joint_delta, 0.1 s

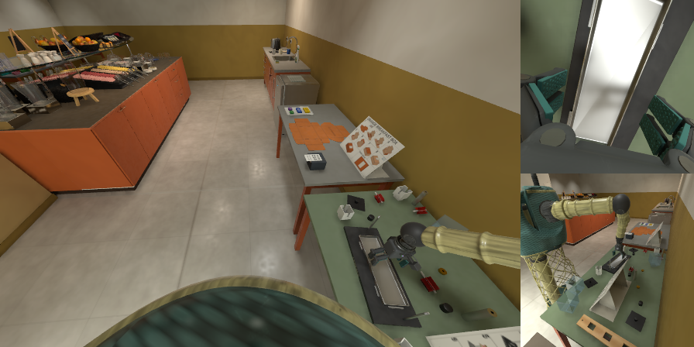R joints 105 52 33 108 -94 -47 33, 617 -377 825, -4 -1 -100, -33 94 0, 112. Torso joints 800. Base. Head 23 43. Camera 127 31 1653, 67 28 -69, 38 -92 0

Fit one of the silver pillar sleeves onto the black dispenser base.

R499498501498502500499500 B500500505
